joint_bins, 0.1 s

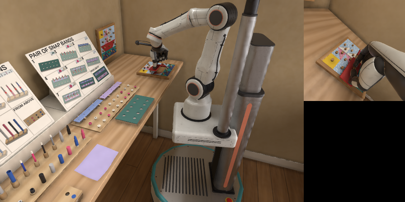R joints 38 -16 133 -59 57 67, 328 -339 61, 0 -2 -100, -7 -100 2, 0, tips 24 50 155, 26 80 157, 9 62 99, -14 58 88, -30 56 80. Torso joints 390. Base. Camera 192 991 640, 10 -84 -54, -99 -12 0

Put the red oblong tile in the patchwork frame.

139 131 126 132 119 121 0 128 128 128 128 128 128 128 128 128 128 128 128 128 128 128 128 128 128 128
